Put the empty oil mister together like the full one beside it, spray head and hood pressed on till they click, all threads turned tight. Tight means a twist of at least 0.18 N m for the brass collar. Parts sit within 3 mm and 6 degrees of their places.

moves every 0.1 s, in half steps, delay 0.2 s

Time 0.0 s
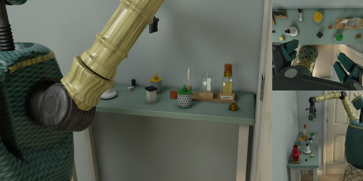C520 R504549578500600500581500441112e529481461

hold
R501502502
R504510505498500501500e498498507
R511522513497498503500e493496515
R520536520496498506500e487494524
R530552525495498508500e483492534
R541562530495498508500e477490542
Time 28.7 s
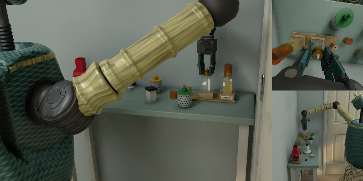C520 R577600584500600500425500566033e556515469

R497500499498608501500e476468515
R498500501498610501500
R499502498498610501500
R497500499498608501500e468464522
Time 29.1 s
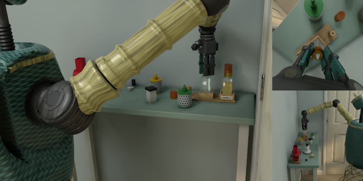C520 R577600584500600501498499600033e551507473

R497500499498608501500
R497500499498608501500
R497500499498610501500
R497500499498608501500e457466535
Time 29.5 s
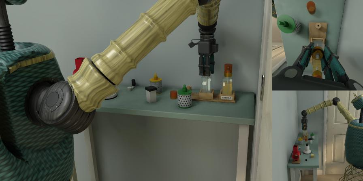C520 R577601584500600501573499569033e543499478

R497500499498608501500
R497502499498608501500
R497502499498610501500e450470544
R497502499498608501500
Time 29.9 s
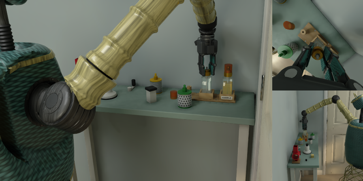C520 R577601584500600501600500493033e532491485

R497502499498608501500
R497502499498610501500
R496502501498610501500
R498502501498608501500e443486553
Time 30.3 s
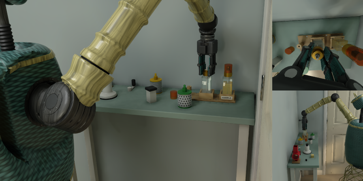C520 R577601584500600501562501422033e520485495

R498502501498608501500
R497502499498608501500
R496502499497608499500
R496502499497608499500
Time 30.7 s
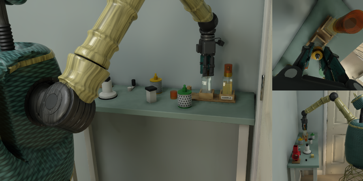C520 R577601584499600501484501401033e508482507

R498502501498608501500e443510559
R498502501498608501500
R497502499498606501500
R497502499498588501500
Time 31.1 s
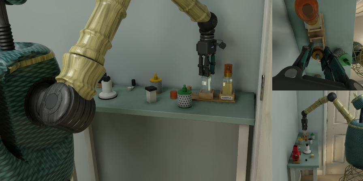C520 R577601584500600501417500445033e495484519

R497502499498566501500
R497502499498542501500
R497502499498526501500
R497502499498518501500
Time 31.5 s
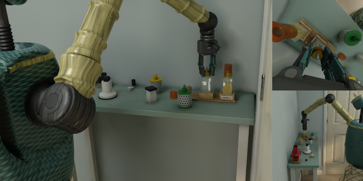C520 R577601584500600501400500502033e487486527

R497502499498518501500
R497502499498518501500
R497502499498516501500
R497502499498516501500e498504505
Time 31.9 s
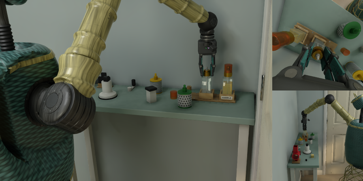C520 R577601584500600501402500518033e484488530

R497502499498518501500
R497502499498518501500
R498500501500500500500
hold
